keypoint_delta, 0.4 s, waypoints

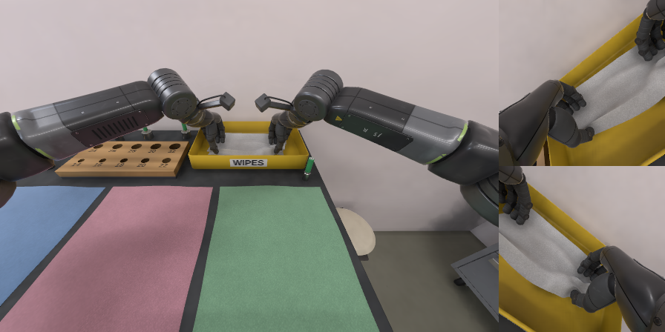R 81 294 438, -11 99 4, -14 -6 99, 34, tips 16 24 123, 21 72 125, 4 74 125, -13 71 122, -28 73 109. L -98 293 442, 11 99 4, -13 5 -99, 41, tips 15 -19 124, 21 -74 125, 4 -75 125, -13 -72 122, -28 -73 109. Base. Head 0 20. Camera 313, 0 66 76, 100 0 0

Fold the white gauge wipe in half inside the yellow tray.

R501502495498499510501500491t500505500i500496500m500496500r500496500l500496500 L499502495501500513498501488t500494500i500506500m500507500r500503500l501503500 B500500500
